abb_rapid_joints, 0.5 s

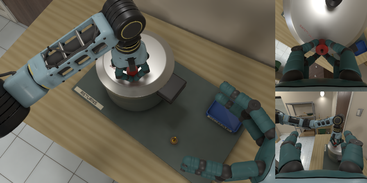R joints 33 19 -1 101 -74 89 -134, 475 -90 436, -1 100 -7, 100 1 -4, 112, tips 19 -66 131, 19 66 131, -19 66 131, -19 -66 131. L joints 65 13 -46 60 48 -106 164, 593 140 213, 0 0 -100, 68 -74 0, 15, tips 18 18 131, 19 -13 131, -19 -6 130, -19 8 131. Torso joints 794. Base. Camera 344 -61 807, 32 24 -92, 52 -86 -5
T_ROB_R: MoveAbsJ [33.4,18.9,-0.9,101.5,-74.1,88.6,-133.6], vmax, fine, tool0;
T_ROB_R: g_MoveTo 111.7;
T_ROB_R: Set_thumb [18.6,-65.9,131.2];
T_ROB_R: Set_index [18.6,65.7,131.2];
T_ROB_R: Set_middle [-18.6,65.7,131.2];
T_ROB_R: Set_ring [-18.6,-65.7,131.2];
T_ROB_L: MoveAbsJ [65.3,12.7,-45.9,59.8,48.4,-106.4,163.7], vmax, fine, tool0;
T_ROB_L: g_MoveTo 14.6;
T_ROB_L: Set_thumb [18.3,17.7,130.6];
T_ROB_L: Set_index [18.6,-13.1,131.3];
T_ROB_L: Set_middle [-18.6,-6.0,130.5];
T_ROB_L: Set_ring [-18.6,8.2,131.4];
Set_torso [794.0];
Set_base [0.0,0.0,0.0];

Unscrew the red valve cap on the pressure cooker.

T_ROB_R: MoveAbsJ [33.5,18.9,-1.0,101.4,-74.1,88.6,-133.6], vmax, fine, tool0;
T_ROB_L: MoveAbsJ [65.3,12.6,-46.0,59.7,48.4,-106.3,163.6], vmax, fine, tool0;
T_ROB_L: g_MoveTo 20.3;
T_ROB_L: Set_thumb [19.0,20.9,130.5];
T_ROB_L: Set_index [18.6,-15.2,130.9];
T_ROB_L: Set_middle [-18.6,-6.5,129.2];
T_ROB_L: Set_ring [-18.6,8.9,129.8];
